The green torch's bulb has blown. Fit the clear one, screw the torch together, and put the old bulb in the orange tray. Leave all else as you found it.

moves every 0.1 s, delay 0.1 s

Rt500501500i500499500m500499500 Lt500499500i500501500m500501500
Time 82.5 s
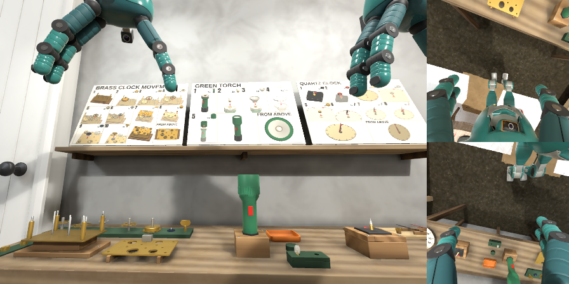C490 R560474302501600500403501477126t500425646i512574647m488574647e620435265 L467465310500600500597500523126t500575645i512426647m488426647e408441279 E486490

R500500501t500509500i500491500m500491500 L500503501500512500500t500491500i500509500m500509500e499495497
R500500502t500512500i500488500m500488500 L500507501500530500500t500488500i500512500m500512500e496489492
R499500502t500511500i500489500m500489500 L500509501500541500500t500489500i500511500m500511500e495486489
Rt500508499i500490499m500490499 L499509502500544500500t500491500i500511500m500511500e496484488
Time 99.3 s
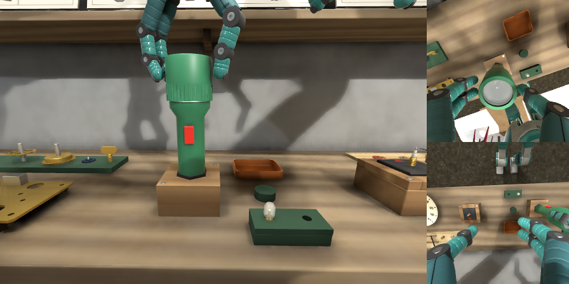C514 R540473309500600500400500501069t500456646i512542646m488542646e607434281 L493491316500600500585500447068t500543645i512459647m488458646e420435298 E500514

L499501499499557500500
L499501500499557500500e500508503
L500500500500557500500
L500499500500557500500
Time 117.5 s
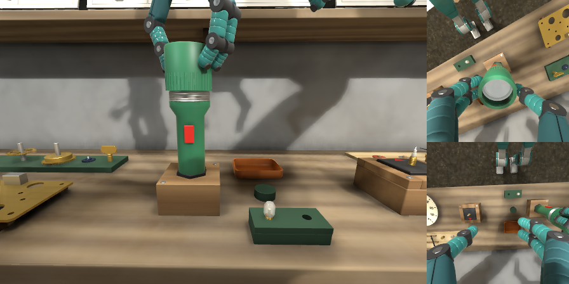C514 R540473309500600500400500501069t500456646i512542646m488542646e607434281 L492488316500600500415500552051t500535645i512467647m488467646e425414286 E500514

L500482500e499498498
L500480500e499499499
R499500500 L497481499e495503501
R490500502 L485485497
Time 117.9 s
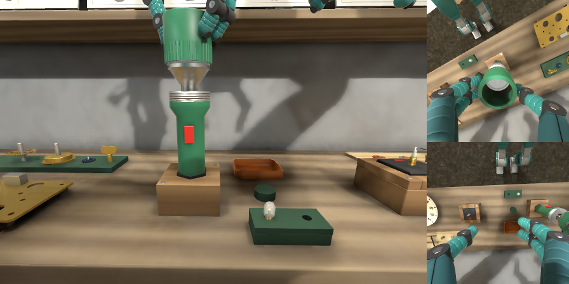C514 R540473309500600500400500501069t500456646i512542646m488542646e607434281 L492479316500600500415500553051t500535645i512467647m488467646e423414286 E500514

R478502503 L472491494
R467503504 L462496492e464510492
R460504506 L456500490e458514490
R455505507500499500500 L453503490
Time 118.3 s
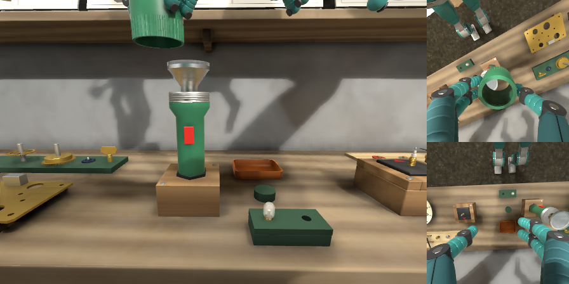C514 R533474310500600500400500501069t500456646i512542646m488542646e600433286 L484474314500600500415500553051t500535645i512467647m488467646e412416284 E500514

R454504507 L454502490
R455504506 L454502490
R455504507e459496512 L454501490
R457504507 L456502490
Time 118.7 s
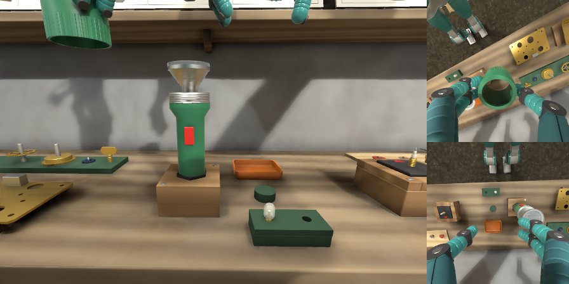C514 R511476313500600500400500500069t500456646i512542646m488542646e582433295 L461475309501600500415500553051t500535645i512467647m488467646e394422275 E500514

R461505505500499500500 L459502491
R471509504 L468501493
R483512503 L477500495
R494508502 L489500497
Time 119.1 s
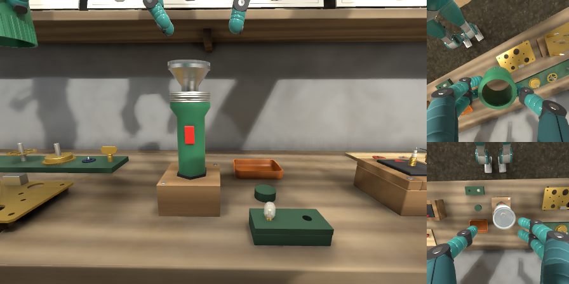C514 R495479316501600500400501499069t500456646i512542646m488542646e566432299 L443476306501600500415500553051t500535645i512467647m488467646e381427265 E500514

L497500499
hold
hold
R500507498
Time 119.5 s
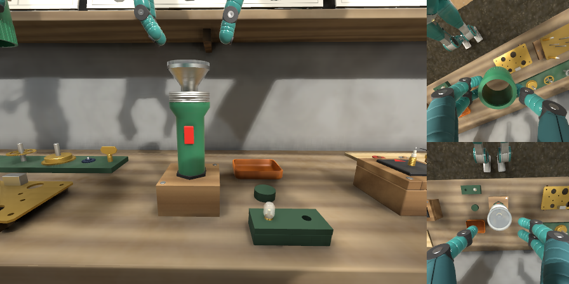C514 R493481316501600500400501499069t500456646i512542646m488542646e565433300 L440476305500600500415500553051t500535645i512467647m488467646e379429263 E500514

R499513497
R500516498
R500516498
R500514499e503504501
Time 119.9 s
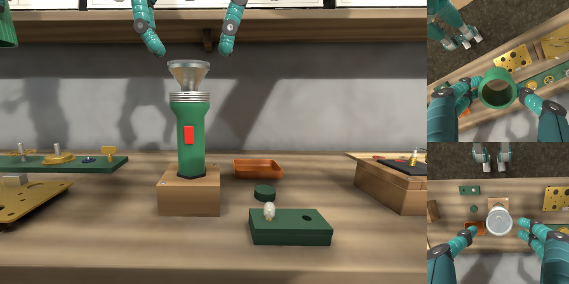C514 R493485315500600500400500499069t500456646i512542646m488542646e565436300 L440476305500600500415500553051t500535645i512467647m488467646e379429263 E500514

R500512500 Le501497499
R500507500
hold
hold
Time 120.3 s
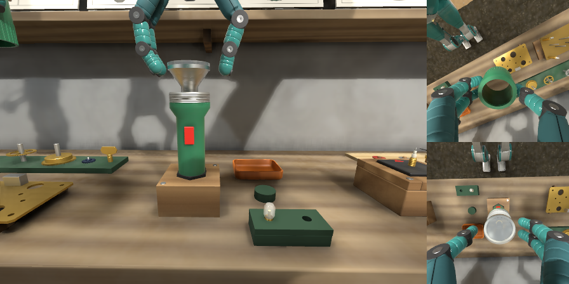C514 R493490315500600500400500499069t500456646i512542646m488542646e566437301 L440476305500600500415500553051t500535645i512467647m488467646e379428262 E500514

hold
Rt500504500i500496500m500496500
Rt500512500i500488500m500488500
Ri500488500m500488500
Rt500501499i500499500m500499500
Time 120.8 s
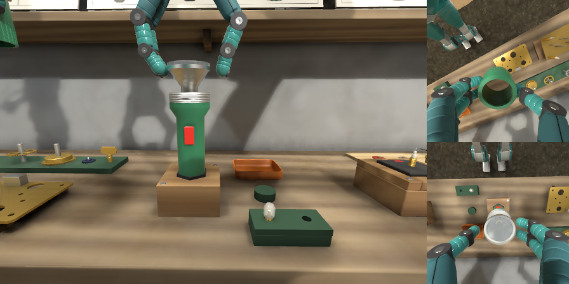C514 R493490315500600500400500499062t500460646i512539647m488539647e566437301 L440476305500600500415500553051t500535645i512467647m488467646e379428262 E500514

Rt500505499i500496500m500496500
hold
Ri500495499m500495499
Rt500504499i500496499
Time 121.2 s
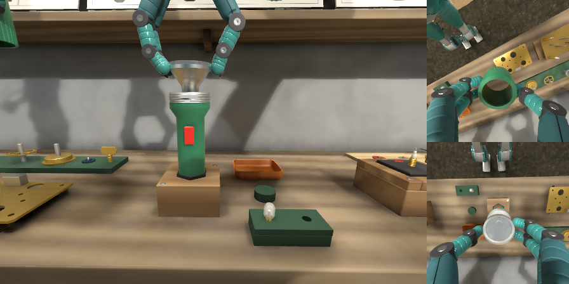C514 R493490315500600500400500499048t500467645i512533647m488533647e566437301 L440476305500600500415500553051t500535645i512467647m488467646e379428262 E500514

Ri500496499m500496499
hold
R500499500m500497500
R500494500
R500489499
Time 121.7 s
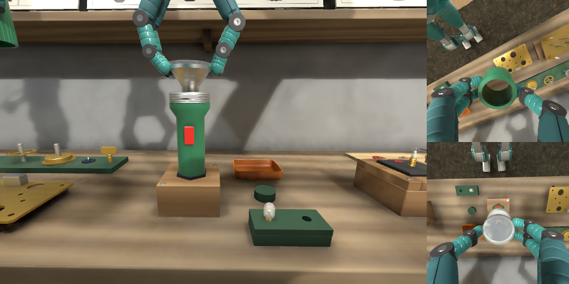C514 R493490315500600500400500499048t500467645i512532646m488532646e566437301 L440476305500600500415500553051t500535645i512467647m488467646e379428262 E500514

R500487499
R500486500
R500487500
R500489500
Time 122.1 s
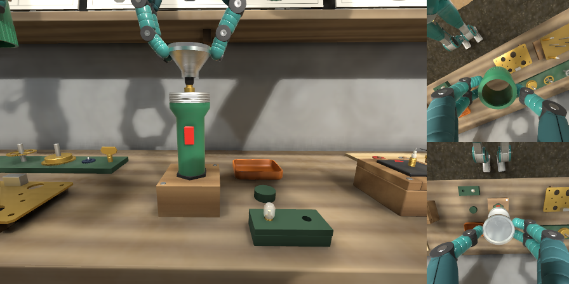C514 R493485315500600500400500499048t500467645i512532646m488532646e566435300 L440476305500600500415500553051t500535645i512467647m488467646e379428262 E500514

R500493500
hold
hold
hold
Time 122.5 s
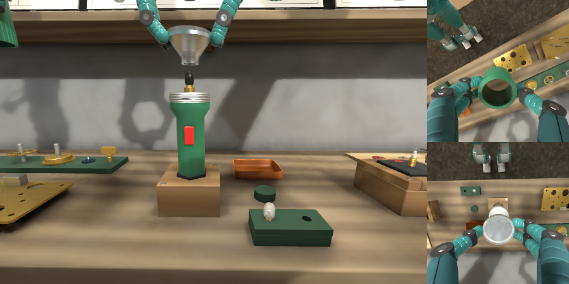C514 R493482315500600500400500499048t500467645i512532646m488532646e565434300 L440476305500600500415500553051t500535645i512467647m488467646e379428262 E500514

R510500501
R521499501
R531498502500500501500
R537499503e535500492
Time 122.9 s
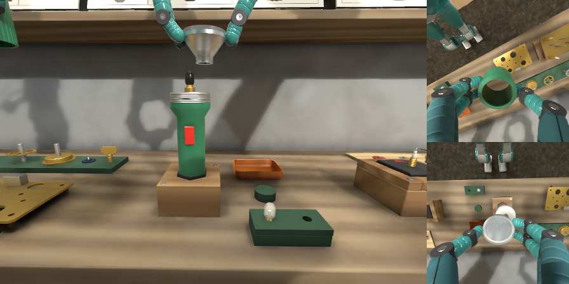C514 R499482315500600500400500499048t500467645i512532646m488532646e570434299 L440476305500600500415500553051t500535645i512467647m488467646e379428262 E500514

R540501503
R539504502
R532516502
R524529502500500499500
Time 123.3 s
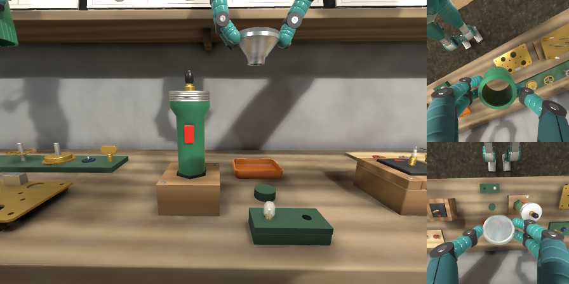C514 R516483317499600500400499499048t500467645i512532646m488532646e585435295 L440476305500600500415500553051t500535645i512467647m488467646e379428262 E500514

R513536502
R504539501e506516503
R500541500e502515504
R499541500
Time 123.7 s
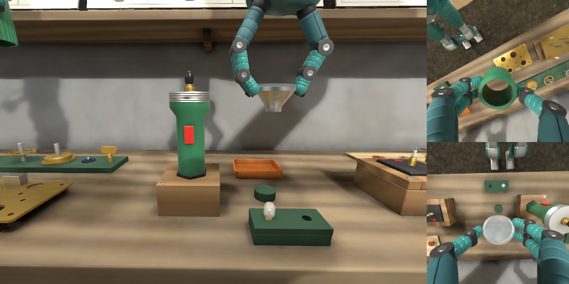C514 R520499317500600500400500499048t500467645i512532646m488532646e592443295 L440476305500600500415500553051t500535645i512467647m488467646e379428262 E500514

R500541501
R500540501
R500535500
R500528500
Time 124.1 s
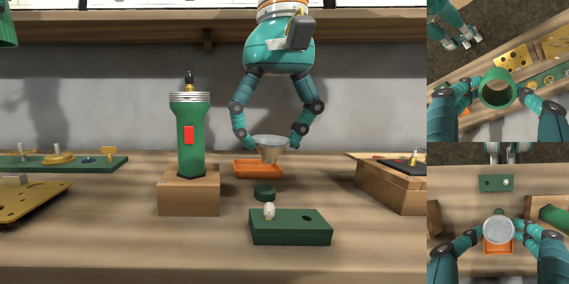C514 R520515317500600500400500499048t500467645i512532646m488532646e593451297 L440476305500600500415500553051t500535645i512467647m488467646e379428262 E500514

R500520500
R500513500
R500509500
R500508500e500499500
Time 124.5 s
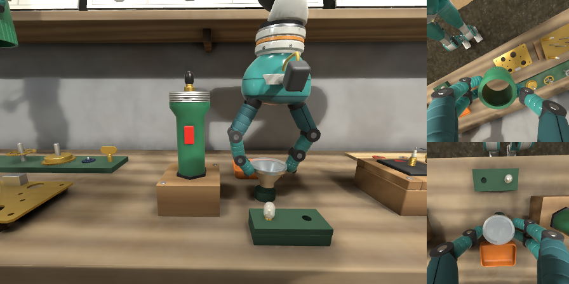C514 R520525317500600500400500498048t500467645i512532646m488532646e593457298 L440476305500600500415500553051t500535645i512467647m488467646e379428262 E500514

Re500499500
R500501500
hold
hold
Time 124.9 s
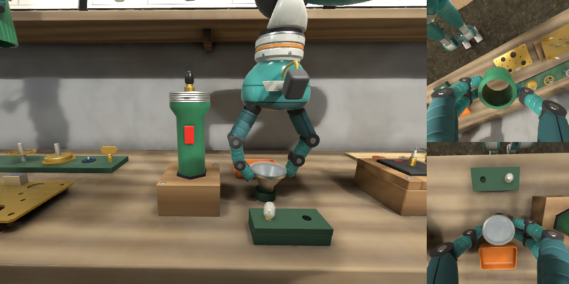C514 R520526317500600500400500498047t500467645i512532646m488532646e592457298 L440476305500600500415500553051t500535645i512467647m488467646e379428262 E500514

Rt500502500i500498500m500498500
Rt500499500i500499500m500499500
R500501500500501500500t500498500i500502500m500502500
Rt500497500i500503500m500503500
R500500500500501500500t500496500i500505500m500505500
R500498500500501500500t500492500i500508500m500509500
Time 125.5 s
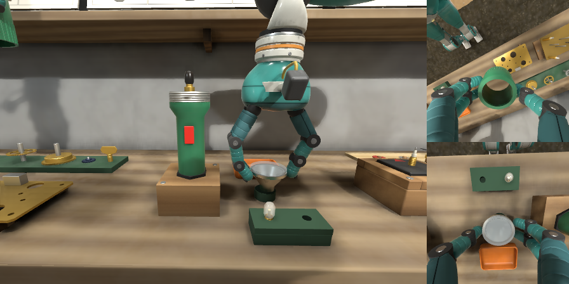C514 R520527317500600500400500499051t500465645i512533646m488533647e592457298 L440476305500600500415500553051t500535645i512467647m488467646e379428262 E500514

R500491500500501500500
R500485500i500505500
R500483500
R500485500
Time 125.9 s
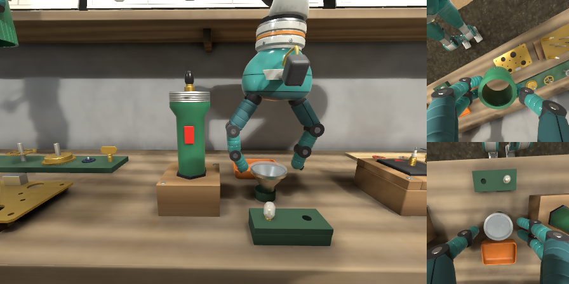C514 R520522317499600500400499501066t500458645i512541646m488541647e593455298 L440476305500600500415500553051t500535645i512467647m488467646e379428262 E500514

R500491500
hold
hold
hold
R500489500500513500500t500509500i500491500m500492500
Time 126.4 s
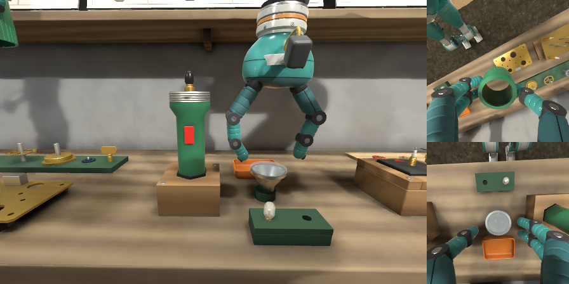C514 R520519317500600500400500501067t500458645i512541646m488542647e593453298 L440476305500600500415500553051t500535645i512467647m488467646e379428262 E500514

R500477500500528500500t500512500i500488500m500488500
R500468499500538500500t500512500i500488500m500488500e499478495 Le500500500
R500464499499545500500t500511500i500488500m500488500e497473494
R500461500499547500500t500511500i500488500m500488500
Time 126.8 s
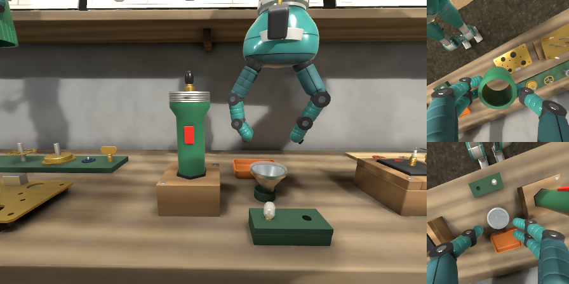C514 R520512317500600500404500528051t500466645i512533646m488534647e593448296 L440476305500600500415500553051t500535645i512467647m488467646e379428262 E500514

R499461500499547500500t500502500i500499500m500498500
R498463499499548500500t500505499i500496499m500496499
R495467499500548500500t500501500i500499500m500499500
R489474499500548500500t500504500i500496500m500496500e487478496
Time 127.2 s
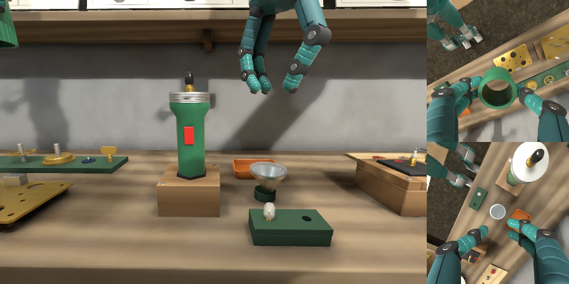C514 R520494317500600500454500589033t500475645i512525646m488525647e591438294 L440476305500600500415500553051t500535645i512467647m488467646e379428262 E500514

R483481499499548500500t500501501i500498501e483480498
R477488499499548500500t500501500i500499500m500499500e479484501
R472495498499548500500t500505499i500496499m500496499e475486502
R469499498500548500500t500501500i500499500m500499500e472487502
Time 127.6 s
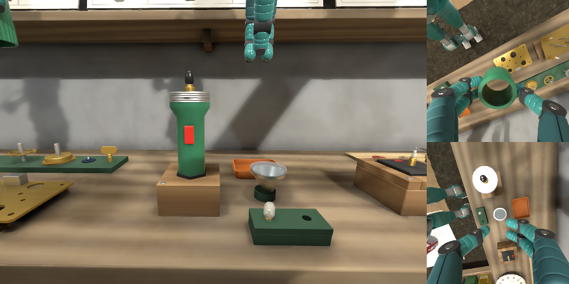C514 R514485317500600500517500599027t500478645i512522647m488522647e584429293 L440476305500600500415500553051t500535645i512467647m488467646e379428262 E500514

R468500497500548500500t500504499i500497499m500497499e470488502
R467499497500548501500t500498501i500501501m500501501e470487500
R469501498500546501500t500499501i500500501m500500501e470489499
R475505498500537500500
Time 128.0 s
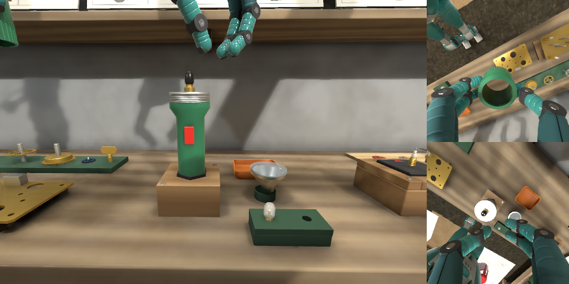C514 R499484315500600500584500555022t500481645i512519646m488520646e571424294 L440476305500600500415500553051t500535645i512467647m488467646e379428262 E500514

R481507499500527500500
R491504500500515500500
R498501500
hold
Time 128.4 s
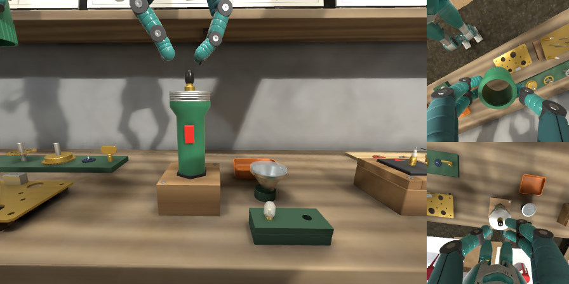C514 R491486315501600500599499515024t500479646i512520647m488520647e562422294 L440476305500600500415500553051t500535645i512467647m488467646e379428262 E500514

hold
R500508500
R501516499
R501517499
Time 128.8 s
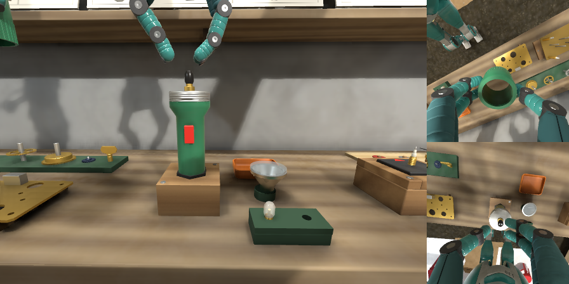C514 R491487315500600500599500515024t500479646i512520647m488520647e563422294 L440476305500600500415500553051t500535645i512467647m488467646e379428262 E500514

R500513501500500501500
R500508500
hold
hold
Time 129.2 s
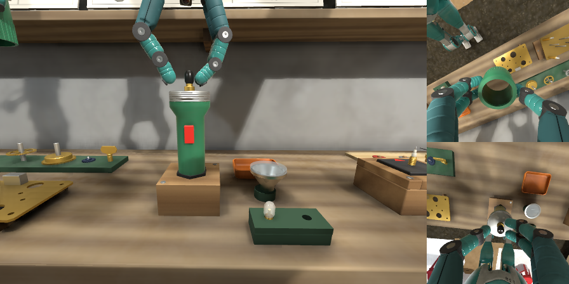C514 R491493315500600500599500515024t500479646i512520647m488520647e563425295 L440476305500600500415500553051t500535645i512467647m488467646e379428262 E500514

Rt500505500i500495500m500495500
Ri500494500m500494500
Rt500506500i500494500m500494500
Rt500506500i500494500m500494500
Rt500505500i500494500m500494500
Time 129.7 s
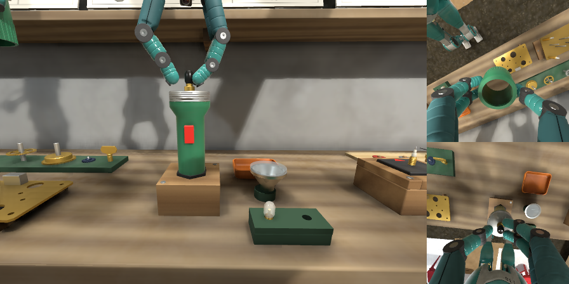C514 R491493315500600500599500515016t500483646i512516647m488516647e563424295 L440476305500600500415500553051t500535645i512467647m488467646e379428262 E500514

Rt500505500i500494500m500494500
Rt500505500i500493499m500493499
Rt500505500i500493499m500498499
Ri500497499m500497499
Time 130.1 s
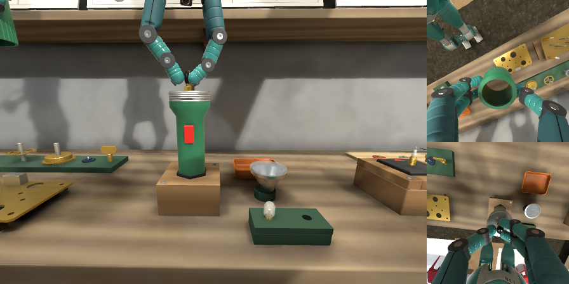C514 R491493315500600500599500515003t500490646i512509647m488510648e563424295 L440476305500600500415500553051t500535645i512467647m488467646e379428262 E500514

Rt500503498i500496498m500495498
R500500500500496500500t500506496i500494497m500492497
R500500499500475500500i500494497m500493497e501505503
R501500499500454500500m500493497
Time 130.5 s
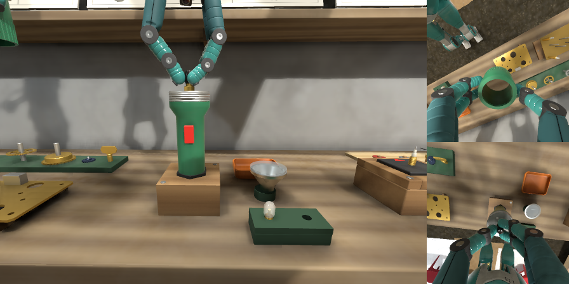C514 R491493315500600500599500516001t500491646i512508647m488509647e563425295 L440476305500600500415500553051t500535645i512467647m488467646e379428262 E500514

R501500498501444500500t500506498i500495498e504510505
R502500498501442500500t500507498m500494498
R502500499501442500500m500494498
R502500499501443500500t500507497i500495498m500493497e503511505
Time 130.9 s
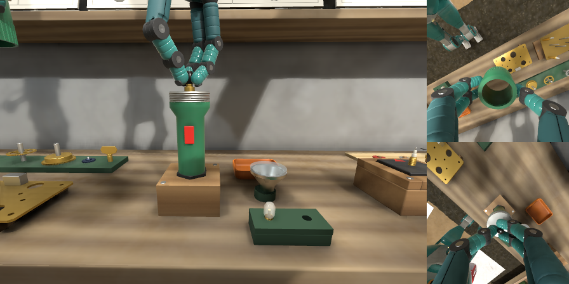C514 R491493314500600500557500582000t500492645i512505646m488508647e565429298 L440476305500600500415500553051t500535645i512467647m488467646e379428262 E500514

R503500500501442500500t500508496m500492497
R503500501501442500500
R503501501500442499500i500495498e502511504
R502501501501442499500
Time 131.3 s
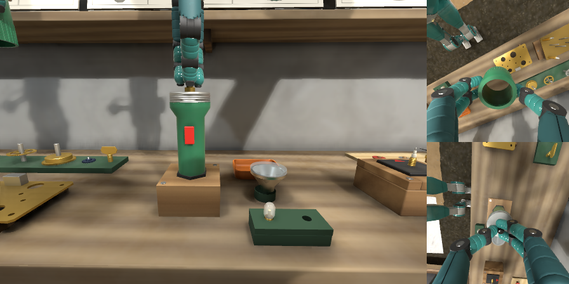C514 R492493314499600500474500596000t500492645i512505646m488508647e567435300 L440476305500600500415500553051t500535645i512467647m488467646e379428262 E500514

R502500502501443500500
R502500502500443500500e501511504
R501501502500442500500
R500501502501442500500e498508503
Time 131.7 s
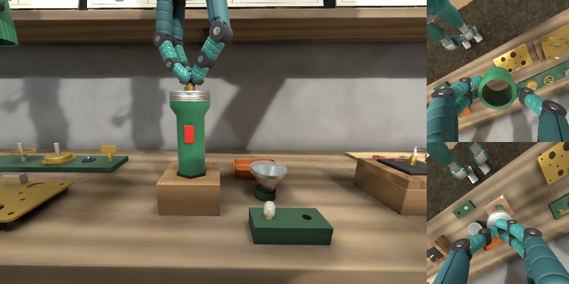C514 R493493314500600500409500541000t500492645i512504646m488508647e567440302 L440476305500600500415500553051t500535645i512467647m488467646e379428262 E500514

R500500502501443500500
R500500502500442500500
R499501502500442500500e497509503
R498501502501443500500
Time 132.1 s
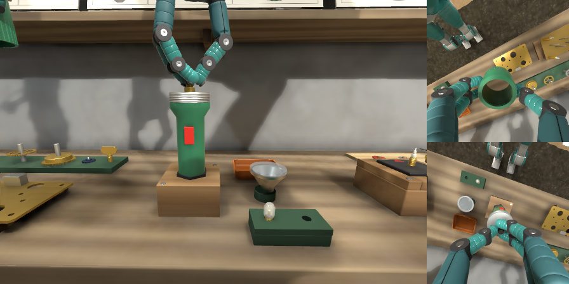C514 R493493315500600500410500456000t500493645i512504646m488508647e567445303 L440476305500600500415500553051t500535645i512467647m488467646e379428262 E500514

R499500501501442500500e497506502
R498501501501442500500
R498501500501442500500
R498501500501442500500e496507502
